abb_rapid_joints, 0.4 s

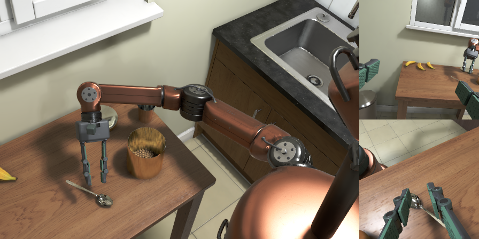R joints 64 51 -43 59 -66 96 -106, 640 -183 874, -26 65 -71, 85 51 15, 34. L joints 4 52 38 94 -57 70 -66, 539 476 1065, 71 -70 -7, -71 -70 -12, 138. Torso joints 283. Camera 392 465 2034, 2 -64 -77, -97 -19 13
T_ROB_R: MoveAbsJ [64.5,51.1,-43.2,59.3,-65.9,96.2,-105.7], vmax, fine, tool0;
T_ROB_R: g_MoveTo 34.2;
T_ROB_L: MoveAbsJ [3.6,51.9,38.1,94.0,-57.0,70.4,-66.0], vmax, fine, tool0;
T_ROB_L: g_MoveTo 138.0;
Set_torso [282.9];

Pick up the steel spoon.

T_ROB_R: MoveAbsJ [75.7,42.0,-52.6,41.2,-74.6,106.4,-126.1], vmax, fine, tool0;
T_ROB_L: MoveAbsJ [3.6,51.9,38.1,93.9,-57.0,70.5,-66.0], vmax, fine, tool0;
